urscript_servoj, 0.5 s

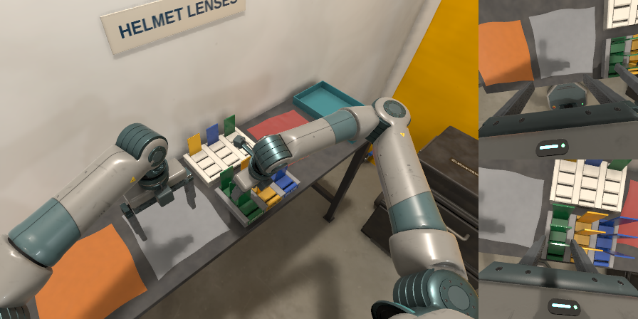R joints 101 46 -89 126 -98 89 -100, 567 -202 100, 34 0 -94, 0 -100 0, 64. L joints 109 20 -87 94 -72 98 -104, 577 41 188, 0 0 -100, 0 -100 0, 128. Torso joints 563. Base. Camera 195 137 829, 50 -42 -76, -64 -77 1
servoj([1.7705, 0.8041, -1.5567, 2.1914, -1.7107, 1.5578, -1.7528]) # right
rq_move(128) # right
servoj([1.9004, 0.3512, -1.5229, 1.6446, -1.2508, 1.7054, -1.8196]) # left
rq_move(0) # left
set_torso([0.563])
set_base([0.000, 0.000, 0.0000])

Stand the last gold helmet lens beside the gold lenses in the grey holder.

servoj([1.8416, 0.7831, -1.4999, 2.0914, -1.6183, 1.6077, -1.8336]) # right
servoj([1.9001, 0.3510, -1.5231, 1.6437, -1.2509, 1.7054, -1.8204]) # left
set_base([0.000, 0.000, -0.0003])
